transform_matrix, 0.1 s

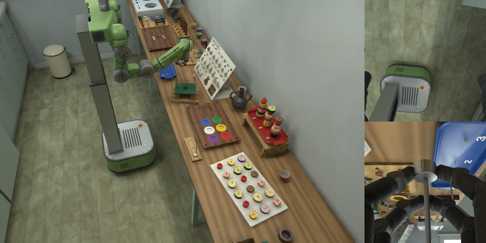R 503 -43 1013, 2 57 -82, -100 3 0, 18, tips 18 -16 147, 18 18 147, -18 6 143, -18 -6 143. L 95 750 933, 0 0 -100, 100 10 0, 126, tips 18 74 147, 18 -74 147, -18 -74 147, -18 74 147. Base. Camera 4 -1731 2141, 20 67 -71, 96 -29 0
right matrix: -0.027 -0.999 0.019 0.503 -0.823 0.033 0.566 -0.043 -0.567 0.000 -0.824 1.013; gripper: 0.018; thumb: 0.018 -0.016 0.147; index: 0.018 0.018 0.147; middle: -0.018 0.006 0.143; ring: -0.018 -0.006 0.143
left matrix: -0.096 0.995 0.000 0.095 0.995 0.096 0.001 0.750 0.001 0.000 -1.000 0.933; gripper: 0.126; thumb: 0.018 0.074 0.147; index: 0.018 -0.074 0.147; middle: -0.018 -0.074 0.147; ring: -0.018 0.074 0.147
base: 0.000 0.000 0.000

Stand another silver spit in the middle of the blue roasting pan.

right matrix: 0.241 -0.956 -0.168 0.481 -0.788 -0.294 0.541 0.006 -0.566 0.002 -0.824 0.985; gripper: 0.003; thumb: 0.018 -0.004 0.142; index: 0.018 -0.001 0.140; middle: -0.018 0.001 0.140; ring: -0.018 0.001 0.140
